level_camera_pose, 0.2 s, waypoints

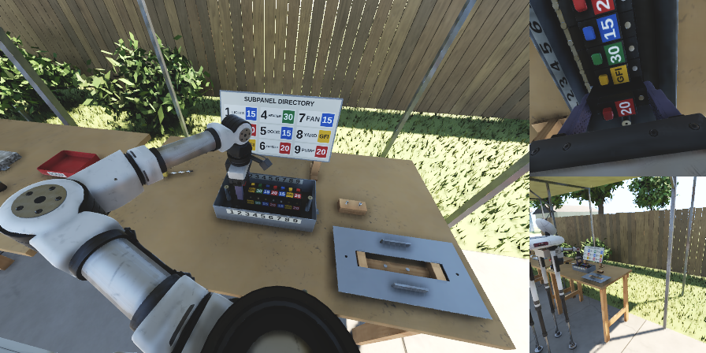R -72 498 436, 1 100 0, -17 0 -99, 75. Base. Head 10 46. Camera 584, 0 72 70, 100 0 0
R482624359501600500483500401075 B500500500 E500500

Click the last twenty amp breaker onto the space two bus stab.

R483632359501600500483500401065 E497499
